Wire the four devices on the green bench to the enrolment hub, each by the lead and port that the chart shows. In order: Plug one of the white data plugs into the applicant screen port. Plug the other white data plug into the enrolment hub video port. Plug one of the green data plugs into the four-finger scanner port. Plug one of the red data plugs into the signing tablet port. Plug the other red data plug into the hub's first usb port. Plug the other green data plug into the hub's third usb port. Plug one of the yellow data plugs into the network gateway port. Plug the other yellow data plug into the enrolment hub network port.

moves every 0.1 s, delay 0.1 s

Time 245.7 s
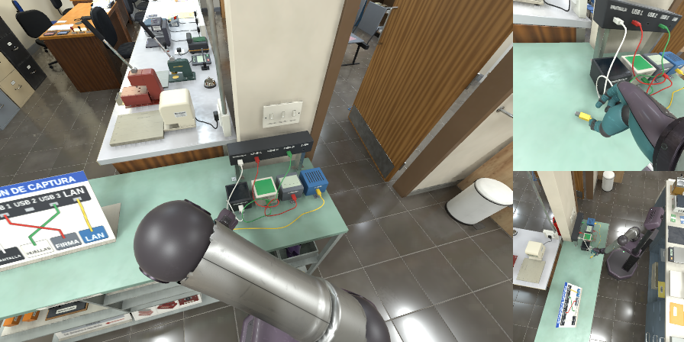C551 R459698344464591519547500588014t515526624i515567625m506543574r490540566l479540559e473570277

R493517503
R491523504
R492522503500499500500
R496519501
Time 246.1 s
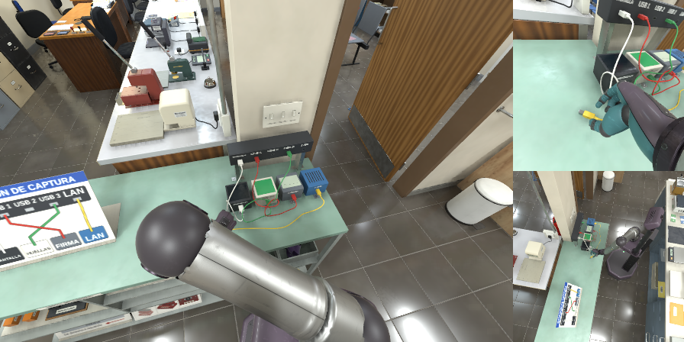C551 R456704345464591519546500589014t515526624i515567625m506543574r490540566l479540559e471574279

R498516500
R500511500
hold
hold
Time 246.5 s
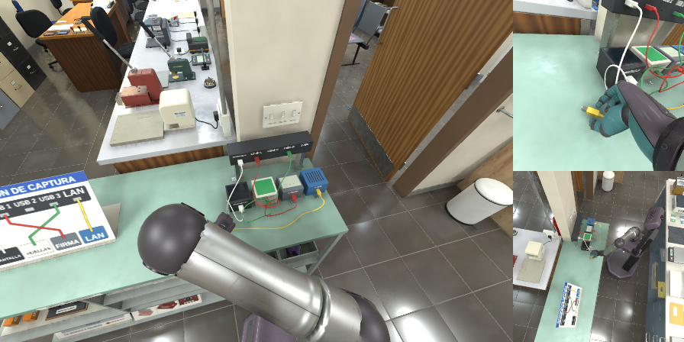C551 R455709345464591518545500589014t515526624i515567625m506543574r490540566l479540559e468580281

hold
Rt500505500i500496500
hold
Rt500505500i500496500
Rt500505500i500496500
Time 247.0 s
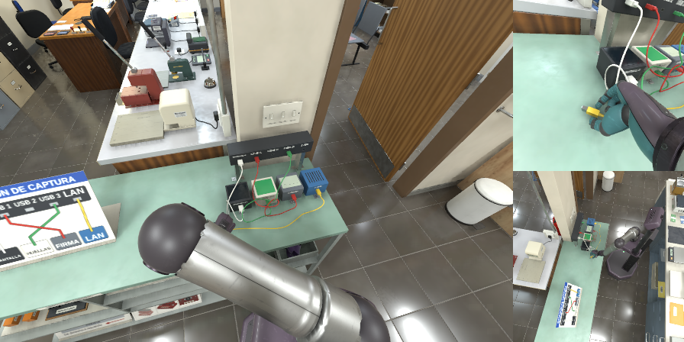C551 R455709345464591518545500589010t515529624i515565625m506543574r490540566l479540559e468580281

Ri500496500
Rt499505500i500495500
Rt499505500i500495500
Rt499505500i500499500
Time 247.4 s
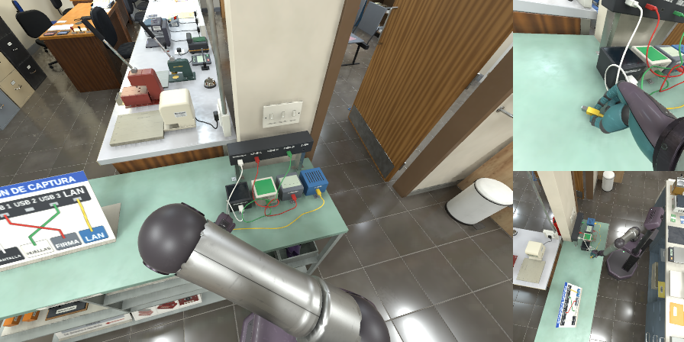C551 R455709345464591518545500589003t516533625i515560626m506543574r490540566l479540559e468580281

Rt500511496i501490496m500500499r500500499
Rt502521491i504479491m500500497r500500497l500500498
Rt502524489i505475489l501500497
Rt501516494i503483494m500500497r500500497
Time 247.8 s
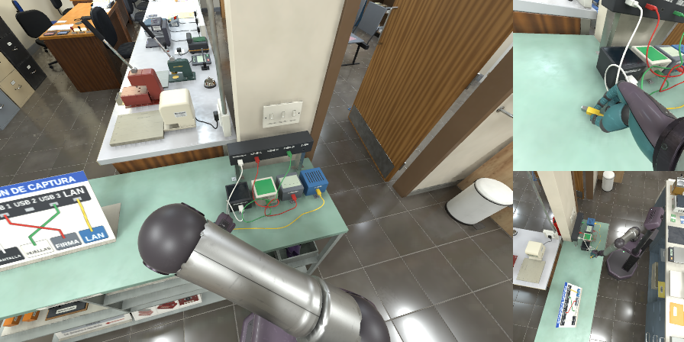C551 R455709345464591518545500589000t516536624i516558625m506543572r490540564l478540558e468580281

Rt501511496i502487495m500500497r500500497l501501498
Rt501512496m500500497r500500497l500500498
Rm500500497r500500497l500500498
Ri502488496m500500497r500500497l500500498
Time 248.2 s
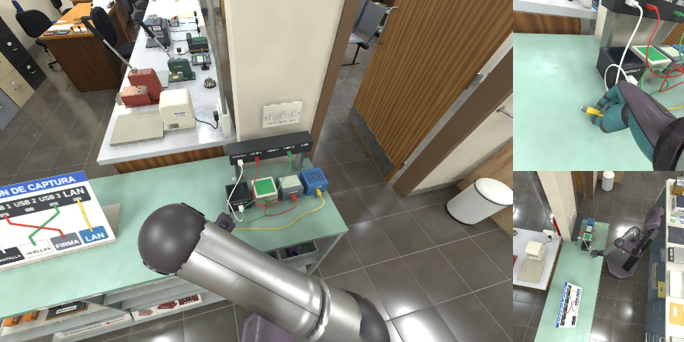C551 R455709345464591518545500589000t516535624i516558625m506544569r490540560l479540555e468580281

hold
R502493499t501515495i502486495m500500497r500501498l500501498
R504481498500501500500i503485494m500500497l500501498
R512470493500505500500t502516494
